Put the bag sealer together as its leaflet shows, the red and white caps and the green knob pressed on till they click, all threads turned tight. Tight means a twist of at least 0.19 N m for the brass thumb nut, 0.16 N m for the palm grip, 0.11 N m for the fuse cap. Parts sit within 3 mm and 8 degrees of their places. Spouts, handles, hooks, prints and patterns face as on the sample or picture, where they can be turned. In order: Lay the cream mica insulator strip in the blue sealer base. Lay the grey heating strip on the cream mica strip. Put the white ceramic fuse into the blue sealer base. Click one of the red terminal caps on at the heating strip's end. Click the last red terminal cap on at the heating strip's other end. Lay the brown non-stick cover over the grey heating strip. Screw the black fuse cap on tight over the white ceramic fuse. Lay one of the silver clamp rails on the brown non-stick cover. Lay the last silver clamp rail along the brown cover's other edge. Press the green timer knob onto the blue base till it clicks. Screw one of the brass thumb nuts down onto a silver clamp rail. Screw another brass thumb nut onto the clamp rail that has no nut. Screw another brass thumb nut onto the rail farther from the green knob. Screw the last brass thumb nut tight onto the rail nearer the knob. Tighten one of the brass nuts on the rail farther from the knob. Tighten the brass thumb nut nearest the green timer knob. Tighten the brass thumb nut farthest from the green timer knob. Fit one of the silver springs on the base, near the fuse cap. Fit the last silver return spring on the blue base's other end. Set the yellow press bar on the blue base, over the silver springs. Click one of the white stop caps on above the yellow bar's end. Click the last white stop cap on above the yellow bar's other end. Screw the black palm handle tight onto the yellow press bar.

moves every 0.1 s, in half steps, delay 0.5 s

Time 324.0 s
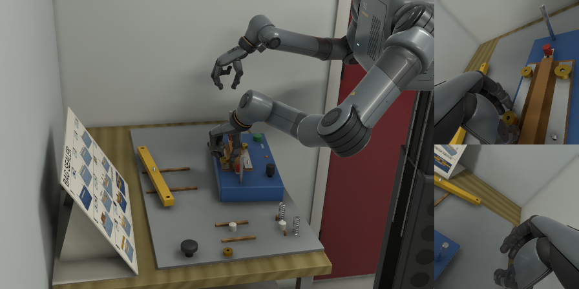C526 R514659693499600500400499498027t517525623i525568624m506569624r487540566e624632718 L513687617501600500584499446027t516475624i525432625m506432624r487460566e574625525

L502502501497420501500e495502588
L502502501496460500500
L501500498498488499500
L501500498
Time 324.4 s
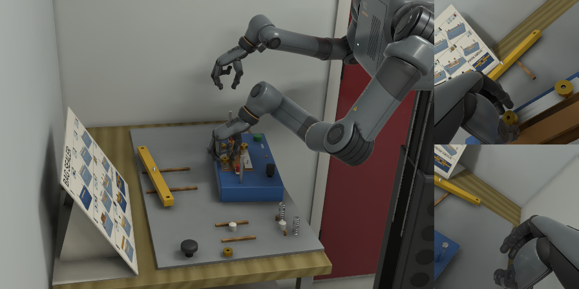C526 R514659693499600500400499498027t517525623i525568624m506569624r487540566e624632718 L512688617501600501597499526027t516475624i525432625m506432624r487460567e582639544

hold
hold
Lt501499500i500503499
L500500500498502499500t501495500i499506499m500504500
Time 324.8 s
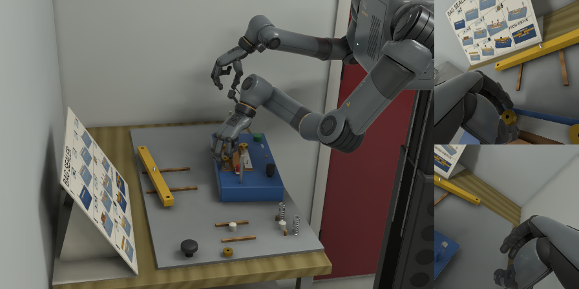C526 R514659693499600500400499498027t517525623i525568624m506569624r487540566e624632718 L512688618500600501567499574027t516475624i525432625m506432624r487460567e581640561

L501500498498504499500
L501500498500512500500t500495500m500504500
L500500500502548501500t499500500i500499500m500499500
L500500500500586500500t500496499i500502500m500501500r500500499
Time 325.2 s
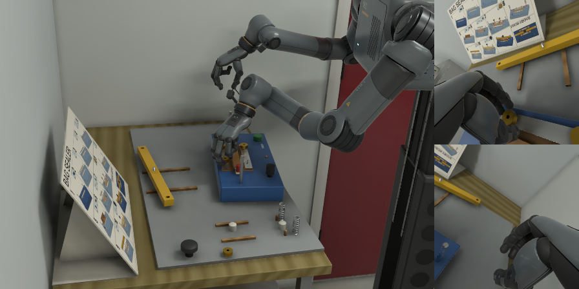C526 R514659693499600500400499498027t517525623i525568624m506569624r487540566e624632718 L512688617500600501566499575027t516475624i525432625m506432624r487460567e581640562

L503500497500604500500t501492498i500504499m500503499r500500497e491478388
L503500497500606500500t501490497
L501500498501608498500t500490497i500505498m500504498r500500497e481452397
L501500498501608498500i500506498r500500497
